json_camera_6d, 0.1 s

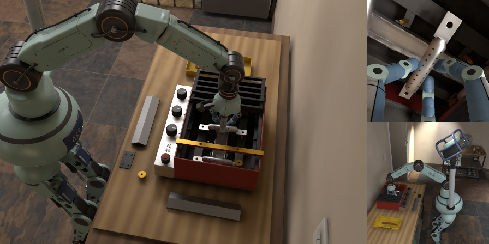R 135 11 1293, -2 67 75, 19 -73 66, 23, tips 0 -24 147, 15 9 146, -15 9 146. Base. Camera 1954, 0 -63 -77
{"arm": {"position": [0.135, 0.011, 1.293], "rotation": [-0.981, -0.156, 0.117, 0.194, -0.730, 0.656], "gripper": 0.023, "thumb": [0.000, -0.024, 0.147], "index": [0.015, 0.009, 0.146], "middle": [-0.015, 0.009, 0.146]}, "base": [0.000, 0.000, 0.000]}

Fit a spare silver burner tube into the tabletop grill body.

{"arm": {"position": [0.135, 0.017, 1.303], "rotation": [-0.981, -0.153, 0.122, 0.195, -0.727, 0.658], "gripper": 0.008, "thumb": [0.000, -0.017, 0.144], "index": [0.015, 0.004, 0.145], "middle": [-0.013, 0.004, 0.144]}, "base": [0.000, 0.000, 0.000]}
